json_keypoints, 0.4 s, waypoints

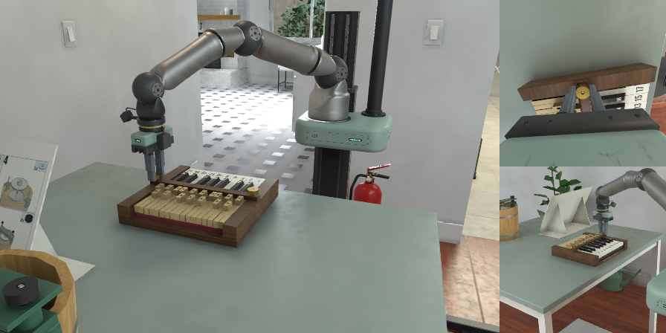R 663 -324 81, 0 0 -100, -100 8 0, 24. Base. Camera 1494 266 464, -87 -34 -34, -37 93 0
{"arm": {"points": [664.0, -323.3, 200.7, 685.5, -325.4, 80.6, 641.4, -321.9, 80.8]}, "base": [0.0, 0.0, 0.000]}

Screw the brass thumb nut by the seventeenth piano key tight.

{"arm": {"points": [664.9, -323.7, 200.6, 676.1, -335.2, 80.6, 652.6, -311.7, 80.7]}}
